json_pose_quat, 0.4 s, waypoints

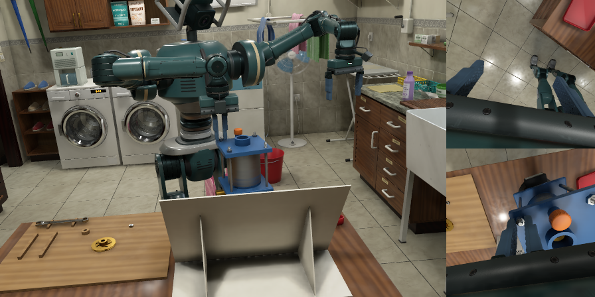R 421 -65 1110, 0 0 -100, 26 96 0, 14. L 396 406 1168, 0 0 -100, 0 -100 0, 110. Base. Camera 1488 -485 1463, -88 35 -33, 39 92 -6
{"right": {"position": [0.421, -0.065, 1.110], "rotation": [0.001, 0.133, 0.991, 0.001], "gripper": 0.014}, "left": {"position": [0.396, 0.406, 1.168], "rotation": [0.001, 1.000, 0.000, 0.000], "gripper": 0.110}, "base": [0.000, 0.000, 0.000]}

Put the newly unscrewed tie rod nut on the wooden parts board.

{"right": {"position": [0.420, -0.066, 1.110], "rotation": [0.001, -0.286, 0.958, 0.002], "gripper": 0.000}, "left": {"position": [0.395, 0.405, 1.168]}}
